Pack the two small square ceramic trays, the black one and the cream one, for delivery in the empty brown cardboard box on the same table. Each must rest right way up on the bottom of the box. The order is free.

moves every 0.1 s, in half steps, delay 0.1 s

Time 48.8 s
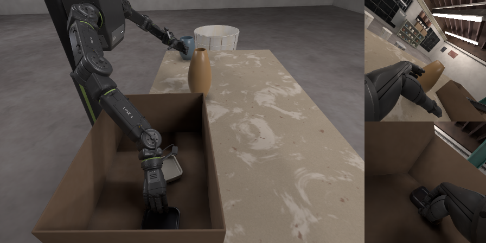C538 R480640323513593465513463408002t513531604i517547606m503544604r490541602l477542592e424565400 L491591531481509402402498519081t513510603i518411604m503411605r489410602l476412586e430577636

Rt499498500i500502500m500502500r500502500l500503500
Rt499495500i500506500m500507500r500507500l500507500
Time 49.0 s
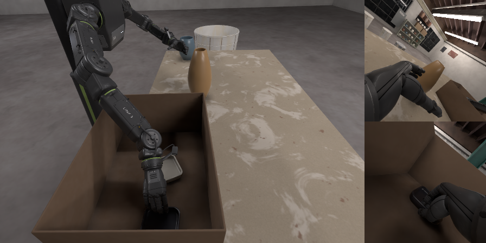C538 R480640323513593465513463408004t513530604i517548606m503545604r490542602l477544592e424565400 L491591531481509402402498519081t513510603i518411604m503411605r489410602l476412586e430577636

Rt499489500i500509499m500511500r500514501l500514500
Rt499488501m500509501r500512500l500512500
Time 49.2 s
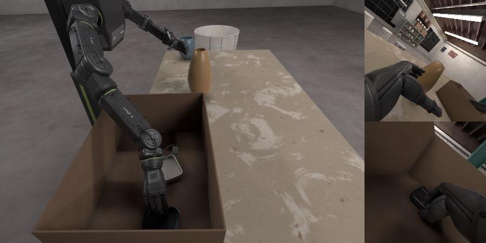C538 R480640323513593465513463408010t513528604i517552606m503549604r490546602l477549592e424565400 L491591531481509402402498519081t513510603i518411604m503411605r489410602l476412586e430577636

Rt499488501i500504500m500506501r499508500
Rt499489501l500503500
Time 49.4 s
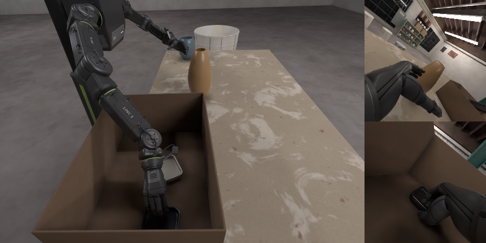C538 R480640323513593464513463408019t513525603i517557605m503556605r490555602l477557592e424565400 L491591531481509402402498519081t513510603i518411604m503411605r489410602l476412586e430577636

R498490503t499489501
R498474503t499489501i500501500m500501500r500502500l500502500
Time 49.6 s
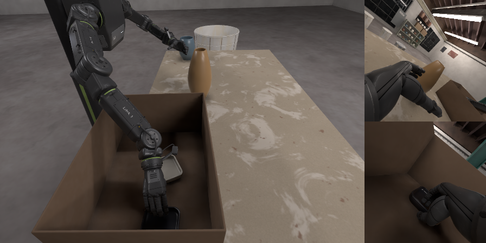C538 R480640323513593465513463408022t513523603i517557605m503557605r489557602l477559592e424565400 L491591531481509402402498519081t513510603i518411604m503411605r489410602l476412586e430577636

R499452502t499484501i500506500m500507500r500507500l500507500
R497430501t500487500i500512500m500512500r500511500l500512500
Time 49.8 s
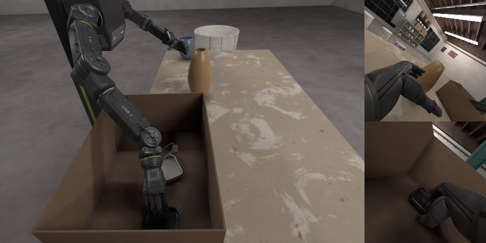C538 R480637323513593465513463408031t512514604i517558605m503558605r489558602l477560592e423564399 L491591531481509402402498519081t513510603i518411604m503411605r489410602l476412586e430577636

R498410499t501489500i500516500m500516500r500515500l500515499
R498394499t501490500i500517500m500517500r500517500l500515497
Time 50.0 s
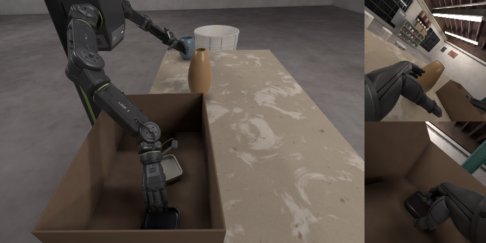C538 R480631323513593464513463408048t512506604i518566606m503566605r489566602l477569592e420560397 L491591531481509402402498519081t513510603i518411604m503411605r489410602l476412586e430577636

R501384498498500499500t500488500i500517500m500517500r500517500l500513495
R501378498t500488499m500515500r500514500l500511495
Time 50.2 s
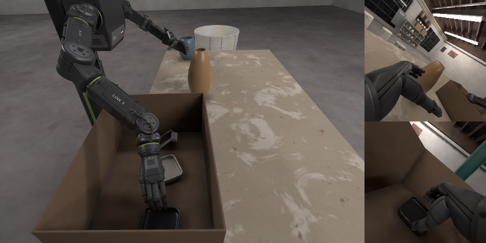C538 R480622323513593464513463408066t513499605i518578606m503577606r489577603l477579590e416555395 L491591531481509402402498519081t513510603i518411604m503411605r489410602l476412586e430577636

R502376497496500499500i500508498
R503376495r500505499
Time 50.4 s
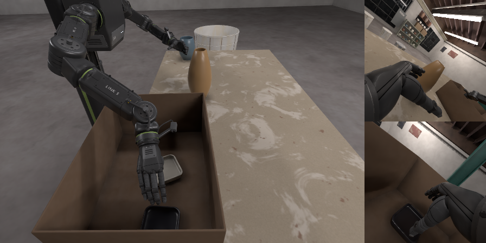C538 R481612322513592464513462408081t513491604i518586605m503587606r489586603l477586587e412550393 L491591531481509402402498519081t513510603i518411604m503411605r489410602l476412586e430577636

R504380493496500499500
R506386492496500499500
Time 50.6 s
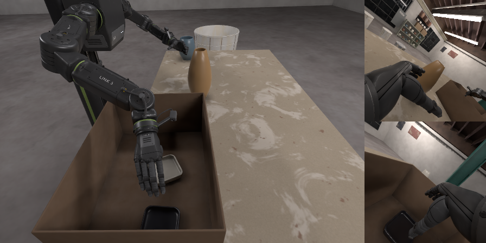C538 R481601322513592462513461409081t513490603i518586605m503589606r489589602l477588586e408547392 L491591531481509402402498519081t513510603i518411604m503411605r489410602l476412586e430577636

R506402492494500498500
R504420493
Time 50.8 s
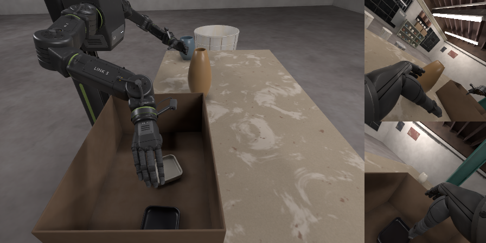C538 R482592321513591461512460409081t513489603i517586605m503589606r489590602l477588586e406545391 L491591531481509402402498519081t513510603i518411604m503411605r489410602l476412586e430577636

R502446497
hold
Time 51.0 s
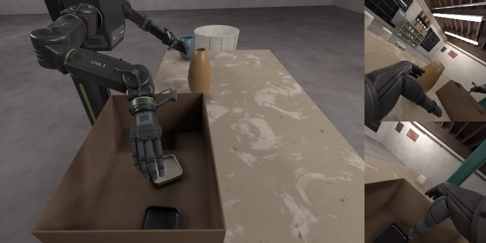C538 R482585320513591460512459410081t513489603i517586605m503589606r489590602l477588586e405543391 L491591531481509402402498519081t513510603i518411604m503411605r489410602l476412586e430577636

R500488500
hold
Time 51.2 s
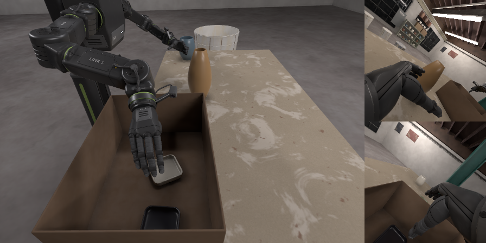C538 R482583320513591460512458410081t513489603i517586605m503589606r489590602l477588586e405543391 L491591531481509402402498519081t513510603i518411604m503411605r489410602l476412586e430577636

hold
hold
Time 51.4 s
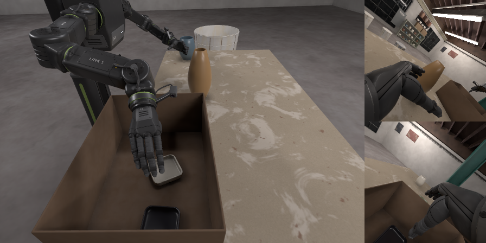C538 R483583320513591460512458410081t513489603i517586605m503589606r489590602l477588586e405543391 L491591531481509402402498519081t513510603i518411604m503411605r489410602l476412586e430577636

R498498503
hold
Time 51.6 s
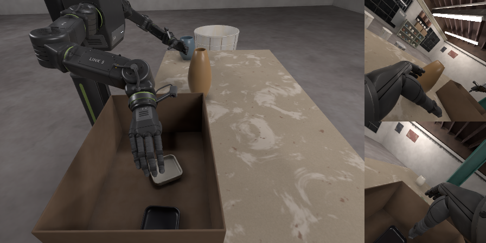C538 R483583320513591460512458410081t513489603i517586605m503589606r489590602l477588586e405543391 L491591531481509402402498519081t513510603i518411604m503411605r489410602l476412586e430577636

hold
hold
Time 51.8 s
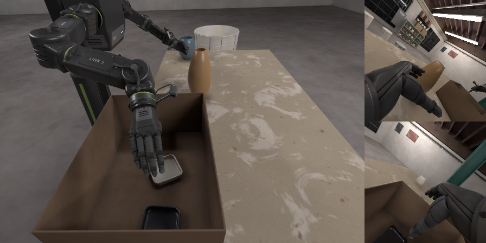C538 R483583320513591460512458410081t513489603i517586605m503589606r489590602l477588586e405543391 L491591531481509402402498519081t513510603i518411604m503411605r489410602l476412586e430577636

hold
hold
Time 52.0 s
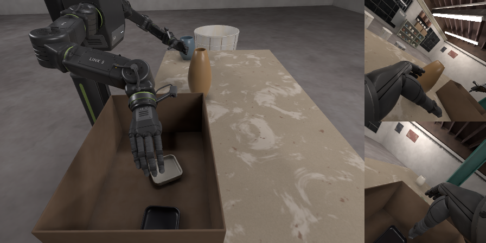C538 R483583320513591460512458410081t513489603i518586605m503589606r489590602l477588586e405543391 L491591531481509402402498519081t513510603i518411604m503411605r489410602l476412586e430577636

done
